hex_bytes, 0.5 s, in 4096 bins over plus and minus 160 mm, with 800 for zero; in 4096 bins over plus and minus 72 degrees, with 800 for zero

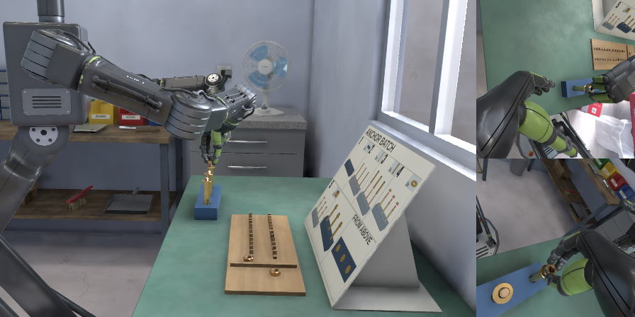R -73 318 1350, -4 100 1, -63 -3 77, 11, tips 15 33 124, 24 61 125, 6 58 125, -10 43 56, -22 41 51. L -88 252 1519, -47 36 -81, -74 -66 13, 96, tips 15 12 123, 21 -106 124, 4 -106 125, -13 -107 122, -28 -104 102. Base. Camera 441, 0 23 97, 100 -2 0

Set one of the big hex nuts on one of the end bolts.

81E7E67FC7F07F8BBCFFD8008008008008008008008008008008008008008008008037FF802800800800000800800800800800800800800800800800800800800800800800800
